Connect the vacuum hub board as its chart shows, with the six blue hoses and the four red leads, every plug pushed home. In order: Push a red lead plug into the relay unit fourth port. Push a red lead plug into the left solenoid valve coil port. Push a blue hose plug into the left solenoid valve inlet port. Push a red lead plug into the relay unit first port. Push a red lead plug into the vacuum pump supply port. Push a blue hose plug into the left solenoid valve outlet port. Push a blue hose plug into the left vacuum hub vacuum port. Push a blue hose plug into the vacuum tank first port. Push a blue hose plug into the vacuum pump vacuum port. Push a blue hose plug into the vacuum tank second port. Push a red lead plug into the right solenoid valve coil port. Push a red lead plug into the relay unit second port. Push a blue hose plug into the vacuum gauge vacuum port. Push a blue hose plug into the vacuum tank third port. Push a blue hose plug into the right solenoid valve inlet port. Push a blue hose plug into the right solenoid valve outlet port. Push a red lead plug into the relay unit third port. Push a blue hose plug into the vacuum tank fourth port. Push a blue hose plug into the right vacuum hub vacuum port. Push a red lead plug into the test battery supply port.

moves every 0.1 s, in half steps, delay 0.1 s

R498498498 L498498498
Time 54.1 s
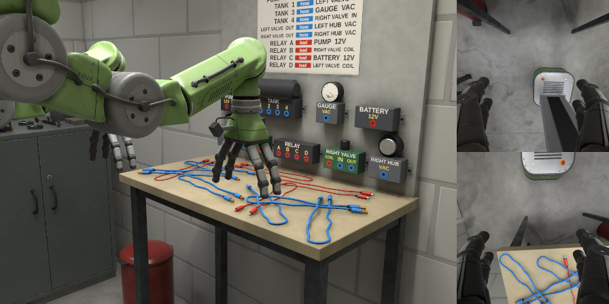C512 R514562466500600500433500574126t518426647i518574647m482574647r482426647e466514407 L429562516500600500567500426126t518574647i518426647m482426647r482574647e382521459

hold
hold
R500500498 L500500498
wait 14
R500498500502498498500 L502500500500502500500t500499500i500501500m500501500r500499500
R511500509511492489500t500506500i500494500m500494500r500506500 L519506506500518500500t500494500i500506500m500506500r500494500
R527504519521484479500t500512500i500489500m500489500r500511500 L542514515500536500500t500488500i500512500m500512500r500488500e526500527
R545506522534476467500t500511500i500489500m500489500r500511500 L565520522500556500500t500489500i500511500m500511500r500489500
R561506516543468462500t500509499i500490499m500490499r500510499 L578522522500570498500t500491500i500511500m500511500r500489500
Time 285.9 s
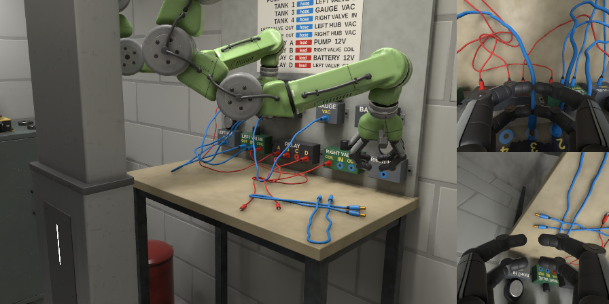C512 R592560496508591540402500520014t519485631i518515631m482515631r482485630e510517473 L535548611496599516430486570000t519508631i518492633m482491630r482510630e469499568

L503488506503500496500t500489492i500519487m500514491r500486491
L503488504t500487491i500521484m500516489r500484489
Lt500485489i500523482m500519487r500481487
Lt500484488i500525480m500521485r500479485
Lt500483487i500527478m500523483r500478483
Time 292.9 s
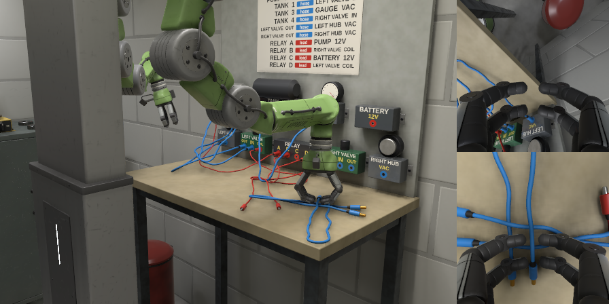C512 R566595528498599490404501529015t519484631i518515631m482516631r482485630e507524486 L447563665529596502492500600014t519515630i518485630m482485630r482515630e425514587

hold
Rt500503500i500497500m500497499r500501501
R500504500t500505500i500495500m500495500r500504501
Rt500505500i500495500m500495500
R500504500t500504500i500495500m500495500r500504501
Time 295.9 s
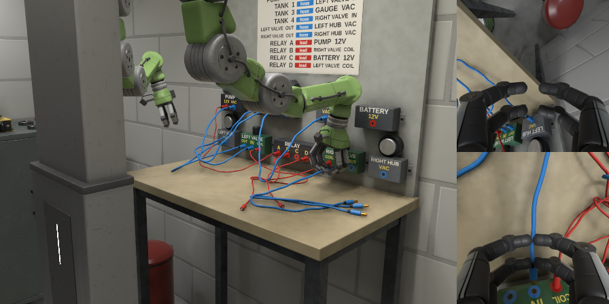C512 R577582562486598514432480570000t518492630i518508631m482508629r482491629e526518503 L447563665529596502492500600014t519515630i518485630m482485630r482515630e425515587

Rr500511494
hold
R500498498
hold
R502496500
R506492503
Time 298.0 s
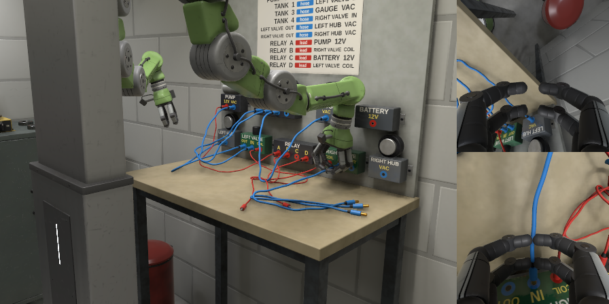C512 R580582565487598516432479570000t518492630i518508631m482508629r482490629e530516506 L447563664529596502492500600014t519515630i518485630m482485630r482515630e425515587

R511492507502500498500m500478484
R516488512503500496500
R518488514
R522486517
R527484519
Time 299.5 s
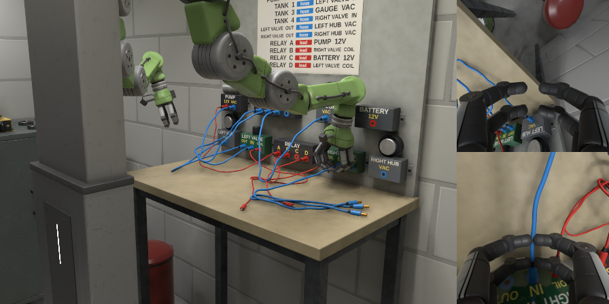C512 R582582567488598517431479570000t518492630i518508631m482508630r482490630e530515507 L448563665529596502492500600014t519515630i518485630m482485630r482515630e425515587

hold
hold
hold
R500494498m500478483
Rt500511491i500481486m500484488r500517488
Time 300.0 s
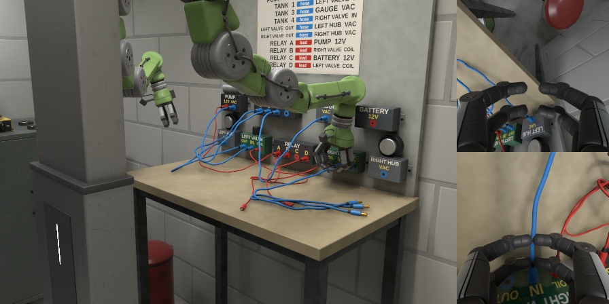C512 R582582567488598517431479570000t518492630i518508631m482508630r482491630e530514506 L447563665529596502492500600014t519515630i518485630m482485630r482515630e425516587

R499492496t500501497i500495495m500496496r500505496
R497488494t500494500i500506499m500506500r500496500
R490470485t500493501i500508500m500507501r500495501
R478454469t500494501i500508500m500507501r500495501
R456460439494500497500t500497500i500504500m500504500
R438480415489504495500t500500499i500501500m500501500r500499500
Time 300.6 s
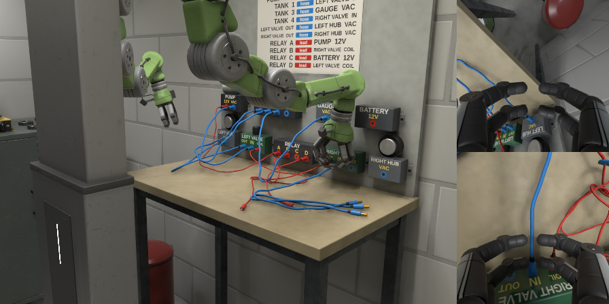C512 R581576565489598518431479570013t518485631i518514630m482514631r482486631e528515504 L447563665529596502492500600014t519515630i518485630m482485630r482515630e425516587

R440502411485522494500t500501500
R457516421485544496500
R478518442488562498500
R496516458492574501500
R509514459494580501500
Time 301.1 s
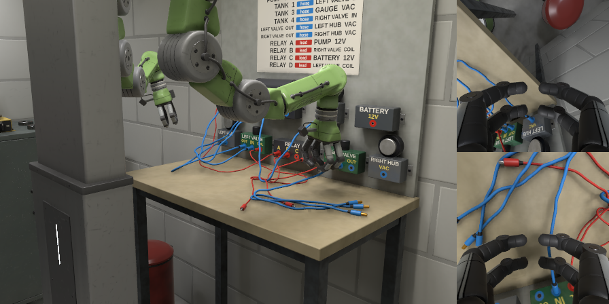C512 R570576545497599510452490587014t518485631i518515630m482515631r482485631e512521491 L447563664529596502492500600014t519515630i518485630m482485630r482515630e425516587

R513514446494580501500
R515514429494578501500
R519516417494578501500
R523520402492572503500
R527524398493564505500
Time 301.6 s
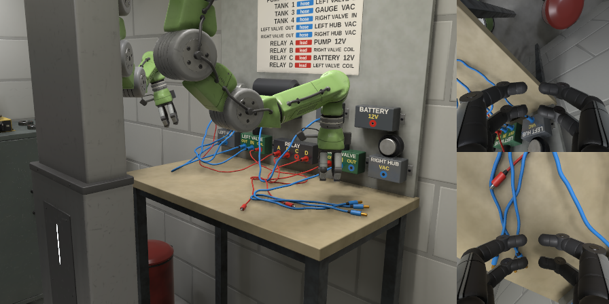C512 R574580530502600505521495598014t518485631i518515630m482515631r482485631e508525485 L447563665529596502492500600014t519515630i518485630m482485630r482515630e425516587

R523528414493540505500
R515530444
R506522471
hold
hold
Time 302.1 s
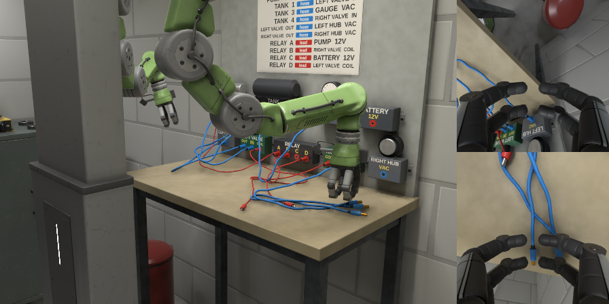C512 R579587512500600500549500587014t518485631i518515630m482515631r482485631e508527481 L447563664529596502492500600014t519515630i518485630m482485630r482515630e425516587

hold
hold
R498524498t500499500m500501500r500499500
R498548498
R498552498
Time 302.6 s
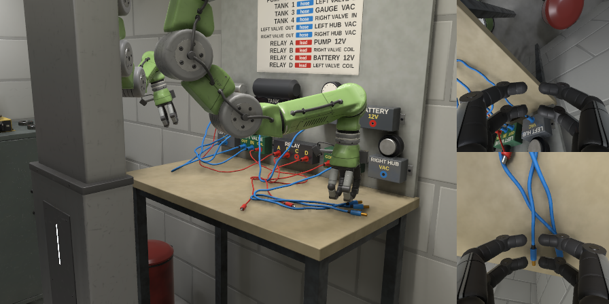C512 R579588512500600500549500587014t518485631i518515630m482515631r482485631e508528481 L447563664529596502492500600014t519515630i518485630m482485630r482515630e425516587

R500540500
R500522498
R500508498
Ri500502501
hold
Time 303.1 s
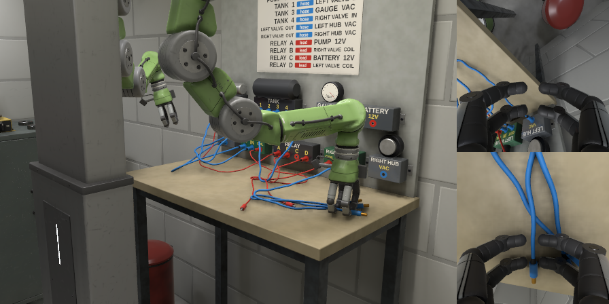C512 R579596513500600500549499587014t518484631i518515630m482516630r482484631e508530481 L447563664529596502492500600014t519515630i518485630m482485630r482515630e425516587

Ri500502502
hold
hold
R497502496t500503500i500499502m500498501r500503500
Rt500505500i500496501m500495500r500505500
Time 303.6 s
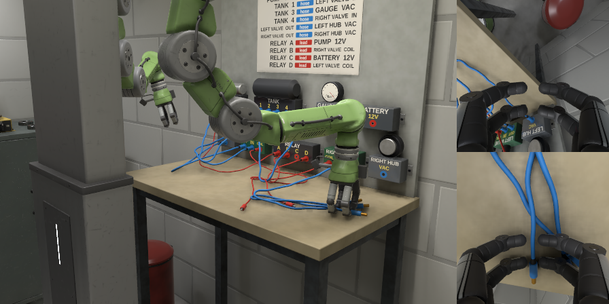C512 R579596513500600501549499587014t518484631i518515630m482516630r482484631e508530481 L447563665529596502492500600014t519515630i518485630m482485630r482515630e425516587

R498502498t500505500r500505500
Rt500504500i500495500m500495500r500505500
Rt500503500i500495500m500498500r500501500
Rt500503500i500495500m500500499
Rt500504499i500495499m500500499r500500499
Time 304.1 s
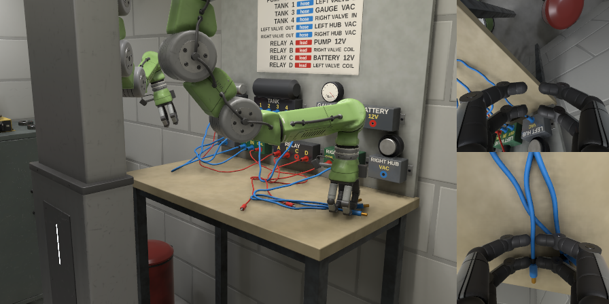C512 R579596513500600501549499587005t518490631i518511631m482512631r482489631e508530481 L447563665529596502492500600014t519515630i518485630m482485630r482515630e425516587

Rt500505499i500499499
hold
Rt500502498i500494497m500496498r500505498
Rt500508494i500484491m500486492r500514492
Rt500513489i500476483m500479485r500521485
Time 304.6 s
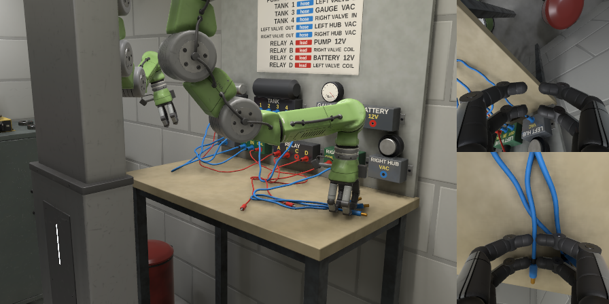C512 R579596513500600501549499587003t518493631i518512631m482512630r482489631e508530481 L447563664529596502492500600014t519515630i518485630m482485630r482515630e425516587

Rt500515488i500474481m500476483r500523483
Ri500475482
Rm500479485
hold
hold
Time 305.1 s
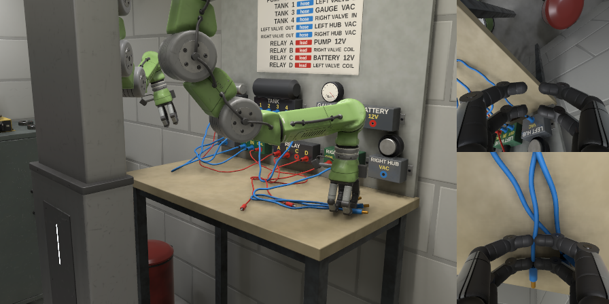C512 R579596513500600500549499587000t518494630i518510630m482509629r482491629e508530481 L447563665529596502492500600014t519515630i518485630m482485630r482515630e425516587

hold
hold
hold
hold
hold
hold
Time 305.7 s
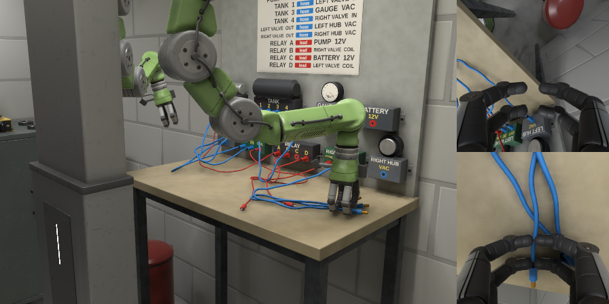C512 R579596513500600500549499587000t518494630i518510630m482509629r482491629e508530481 L447563665529596502492500600014t519515630i518485630m482485630r482515630e425516587

hold
hold
R497476496
R498448500500496500500
R511426525502478500500t500513491i500477485m500481488r500520487
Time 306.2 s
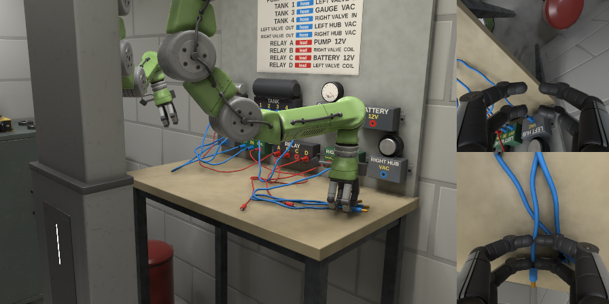C512 R579593513500600500549500587000t518494630i518510630m482509629r482491629e508530481 L447563665529596502492500600014t519515630i518485630m482485630r482515630e425516587

R521424554504458499500t500514490i500476484m500480487r500521486
R520440574508440497500t500515489i500475482m500479485r500522485
R509464580512428498500
R494484573514424500500m500478485
R487490568516422500500
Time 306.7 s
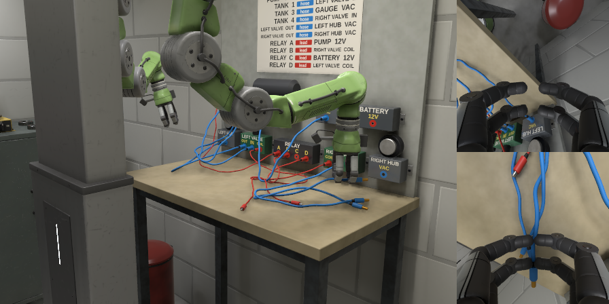C512 R582579529500600507504493600000t518494630i518509630m482509629r482492629e514525486 L447563665529596502492500600014t519515630i518485630m482485630r482515630e425516587

R482496563514422502500
R486500560515424504500
R500504563513428504500
R515508565511434505500e556470545
R530510559506456503500e561464546
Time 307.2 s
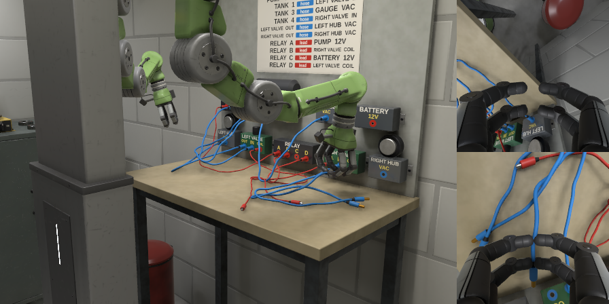C512 R579579546489598515442482579000t518494630i518509630m482509629r482491629e520521493 L447563664529596502492500600014t519515630i518485630m482485630r482515630e425516587

R536510546502480502500
R525506523
R509500505
Rt501514490i500477484m500480487r500520486
Rt500510493i500482489m500485491r500515491
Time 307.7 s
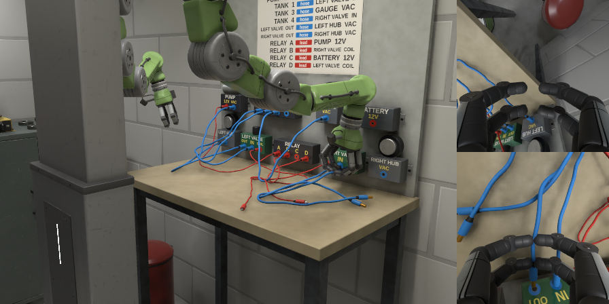C512 R584581555485598514431480570000t518494630i518509630m482509629r482491629e530515501 L448563665529596502492500600014t519515630i518485630m482485630r482515630e425515587

R499498496502500500500t500507496i500487493m500490495r500510495
hold
hold
Rr500511494
Rt500508495i500486492m500489494
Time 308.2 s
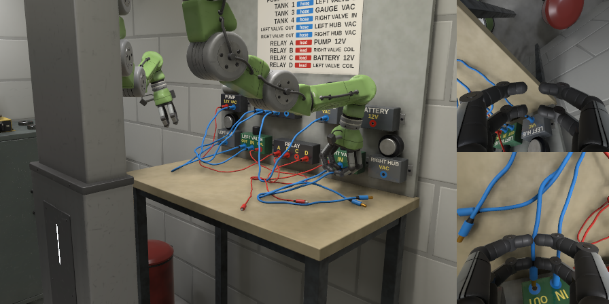C512 R584581554485598515431479570000t518493631i518509631m482509630r482491630e530516501 L447563665529596502492500600014t519515630i518485630m482485630r482515630e425515587

R500500500m500489493r500512493
R505502505t500509494i500485491m500488493
R507504509r500513492
R507502509i500484490m500487492
R505502505
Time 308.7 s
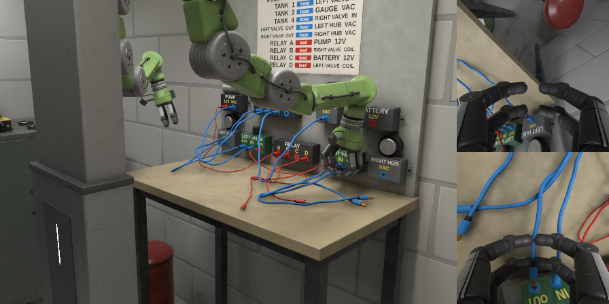C512 R585582556485598515431479570000t518493631i518509631m482509630r482491630e531515502 L447563664529596502492500600014t519515630i518485630m482485630r482515630e425515587

R502500502t500510493i500483489m500486491r500514491
Rr500515491
Rt500511493i500482489m500485491
Rt500511492i500482488m500485490r500515490
hold
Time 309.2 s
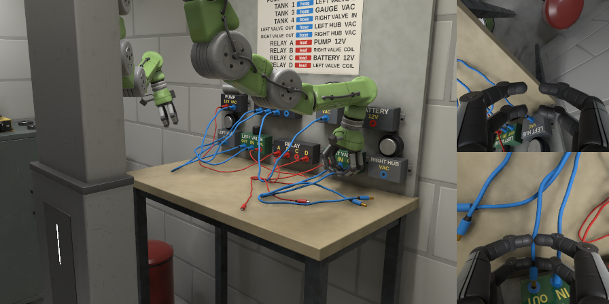C512 R586582557485598515431479570000t518493631i518509631m482509630r482491630e532515502 L447563664529596502492500600014t519515630i518485630m482485630r482515630e425515587

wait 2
R500498500
R504498501
R507498505
R511496507
R511492507502500498500
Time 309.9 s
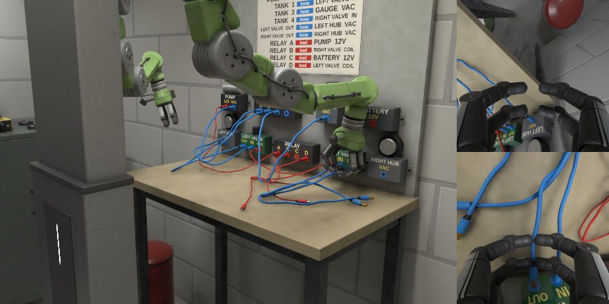C512 R587582557485598515432479570000t518493631i518509631m482509630r482491630e533514503 L447563665529596502492500600014t519515630i518485630m482485630r482515630e425515587

hold
R504494501t500513491i500480486m500482488r500518488
Rt500514490i500478484m500480486r500520486
Rt500515488i500476482m500478484r500522484
R506494501t500516488i500475481m500477483r500523483
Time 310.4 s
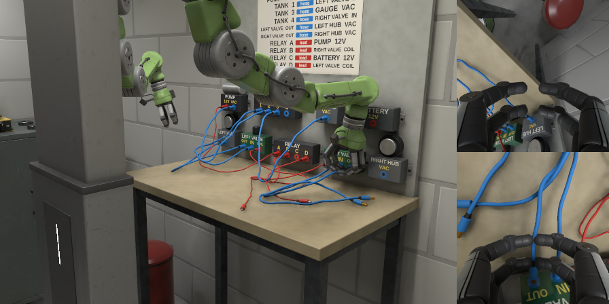C512 R588582558486598515431479570000t518494631i518509631m482509630r482491630e534514504 L447563664529596502492500600014t519515630i518485630m482485630r482515630e425515587

R511490505504500497500
R515486510503500496500
R518488512
R522484515
R527482519
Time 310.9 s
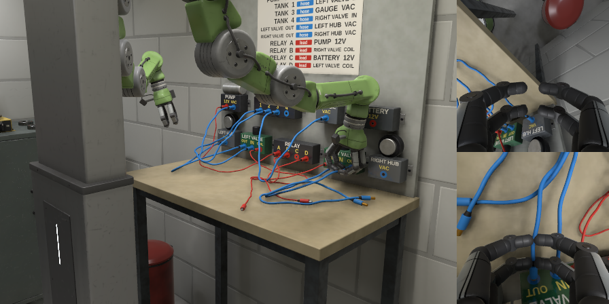C512 R589582559486598516431479570000t518494630i518509631m482509630r482492630e535513505 L447563664529596502492500600014t519515630i518485630m482485630r482515630e425515587

R529482520i500474481
R533478524
R538476525
R529480518
R520486512
